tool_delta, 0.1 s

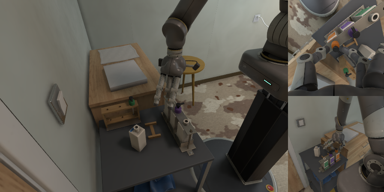R 97 435 570, -3 100 -6, -41 -7 -91, 38, tips 0 -32 176, 30 125 157, 0 30 178, -30 125 157. Base. Camera 1461, -4 62 78, 100 7 0

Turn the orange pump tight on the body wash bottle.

R500499520499502481482t500507500i500500500m500493500r500499501 B500500500
